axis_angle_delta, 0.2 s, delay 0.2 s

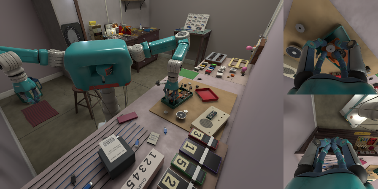R 369 -318 177, 0 1 -100, 3 100 1, 5, tips 0 -9 124, 9 0 124, 0 9 123, -9 0 123. L 356 430 67, 0 0 -100, -80 -60 0, 32, tips 0 23 123, 22 0 123, 0 -23 123, -23 0 123. Base. Camera 984 138 598, -79 13 -60, 18 98 -2

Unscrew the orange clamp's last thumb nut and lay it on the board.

right position: 0.0 0.0 0.0; gripper: 0.4; thumb: 0.0 0.0 0.0; index: 0.0 0.0 0.0; middle: 0.0 0.0 -0.1; ring: 0.0 0.0 0.0
left position: 0.1 0.0 0.0; rotation: -0.10 -0.14 0.98 0.1; gripper: 2.4; thumb: 0.0 -0.4 0.0; index: -0.4 0.0 0.0; middle: 0.0 0.5 0.0; ring: 0.5 0.0 -0.1
base: 0.0 0.0 0.0
